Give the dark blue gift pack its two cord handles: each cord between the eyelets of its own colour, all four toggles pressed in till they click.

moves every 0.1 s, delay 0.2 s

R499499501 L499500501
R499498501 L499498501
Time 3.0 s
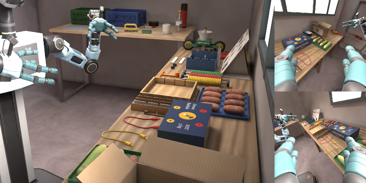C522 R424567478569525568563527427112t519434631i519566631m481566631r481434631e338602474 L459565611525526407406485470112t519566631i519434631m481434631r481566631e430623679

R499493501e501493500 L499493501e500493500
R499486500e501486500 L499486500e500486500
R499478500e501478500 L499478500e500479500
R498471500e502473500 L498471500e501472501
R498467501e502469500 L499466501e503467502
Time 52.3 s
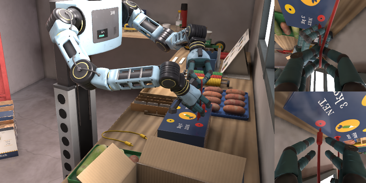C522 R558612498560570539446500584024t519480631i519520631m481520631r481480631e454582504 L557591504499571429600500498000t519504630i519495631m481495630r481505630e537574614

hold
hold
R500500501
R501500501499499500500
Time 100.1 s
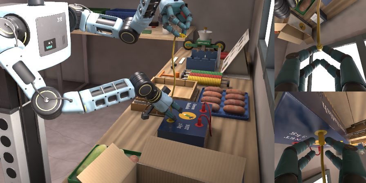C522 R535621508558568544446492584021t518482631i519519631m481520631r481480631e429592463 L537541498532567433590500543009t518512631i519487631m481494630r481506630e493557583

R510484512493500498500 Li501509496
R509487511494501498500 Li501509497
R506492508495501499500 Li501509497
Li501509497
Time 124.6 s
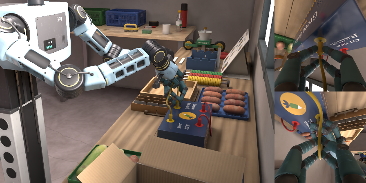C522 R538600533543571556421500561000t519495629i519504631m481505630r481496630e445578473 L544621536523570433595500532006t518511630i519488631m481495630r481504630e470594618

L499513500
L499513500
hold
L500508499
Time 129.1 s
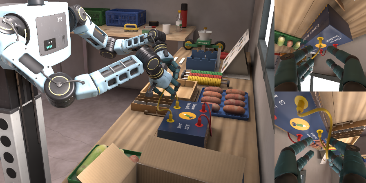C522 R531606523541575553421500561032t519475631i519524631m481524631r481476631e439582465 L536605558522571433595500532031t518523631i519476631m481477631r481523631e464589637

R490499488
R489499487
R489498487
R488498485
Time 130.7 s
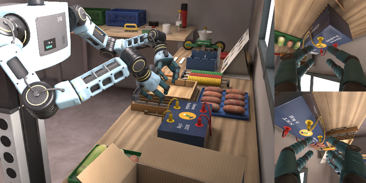C522 R519603507541575553421500561034t519475631i519525631m481525631r481474631e428585451 L536605558522571433595500532031t518523631i519476631m481477631r481523631e464589637

L498499501
hold
hold
L499499500
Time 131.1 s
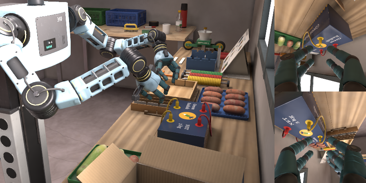C522 R519603507540575553421500561034t519475631i519525631m481525631r481474631e428585451 L536605558522571433595500532031t518523631i519476631m481477631r481523631e464589637

hold
hold
hold
hold
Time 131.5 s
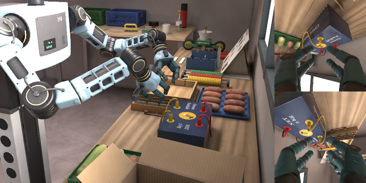C522 R519603507540575553421500561034t519475631i519525631m481525631r481474631e428585451 L536605558522571433595500532031t518523631i519476631m481477631r481523631e464589638

hold
hold
hold
hold
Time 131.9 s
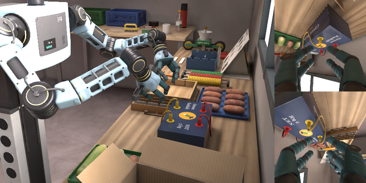C522 R519603507540575553421500561034t519475631i519525631m481525631r481474631e428585451 L536605558522571433595500532031t518523631i519476631m481477631r481523631e464589638

R494496495 L495493502
R489491489 L491486504t500506500i500494500m500494500r500506500
R481484479500501500500 L483475507500499500500t500517500i500484500m500483500r500517500
R473478470500502499500t500494500i500506500m500506500r500495500 L476466510500497500500r500516500e492493515
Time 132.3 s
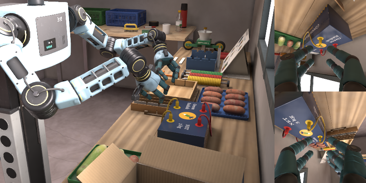C522 R518602506540575553421500561034t519475631i519525631m481525631r481474631e428585451 L536604558522571433595500532031t518523631i519476631m481477631r481523631e464589638

R466474463501505499500t500485500i500515500m500515500r500486500 L468460514500493500500e486491520
R461474458501508499500i500514500e463497471 L462458517500490500500e481490523
R458476455501511499500e456496471 L459461518500488500500e478490523
R457479453501514499500r500495500 L460467517500488500500e477493520
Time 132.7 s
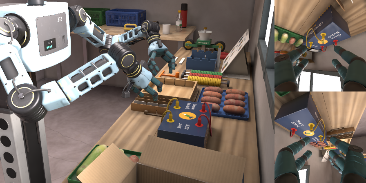C522 R510596496543574552423500564050t519466631i519533631m481532631r481468631e421584444 L528594562526570434593500536062t518539631i519462631m481461631r481538631e461586643

R456482453501517499500 L467474514500490500500e482496514
R456484452501519499500 L476482510500492500500e487498508
R456485452501520499500 L485489506
R456486452501520499500
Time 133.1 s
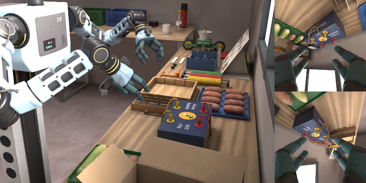C522 R496589481553573545435501576063t519460631i519539631m481539631r481461631e405583435 L517583568534570438588500548063t518540631i519461631m481460631r481540631e453584650

R458486455501519499500e434469485
R462487461501518499500
R469489469500514499500
R477492478500510500500
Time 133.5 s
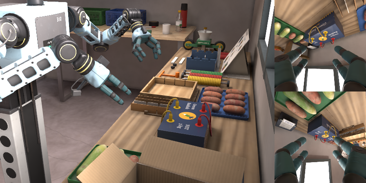C522 R482584466562571533454500589063t519460631i519540631m481540631r481461631e382575428 L514581569536570439586500551063t518540631i519461631m481460631r481540631e451584651

R486495486500506500500
L500500501
hold
hold
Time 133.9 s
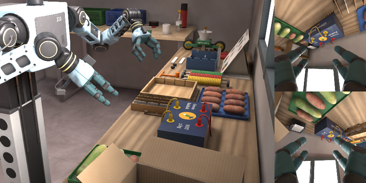C522 R476582458566570526464500593063t519460631i519540631m481540631r481461631e371572428 L514582569536570439586500551063t518540631i519461631m481460631r481540631e452584651

hold
hold
hold
hold
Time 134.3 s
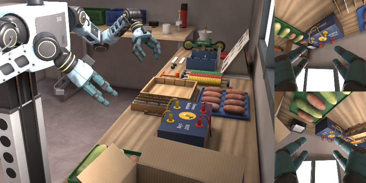C522 R475582458566570525464500593063t519460631i519540631m481540631r481461631e370572429 L514582569536570439586500551063t518540631i519461631m481460631r481540631e452584651

hold
hold
hold
hold
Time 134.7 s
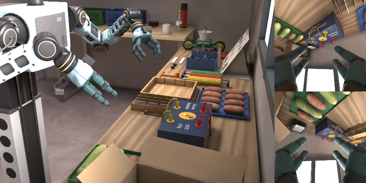C522 R475582458566571525464500593063t519460631i519540631m481540631r481461631e370572429 L514582569536570439586500551063t518540631i519461631m481460631r481540631e451584651

done
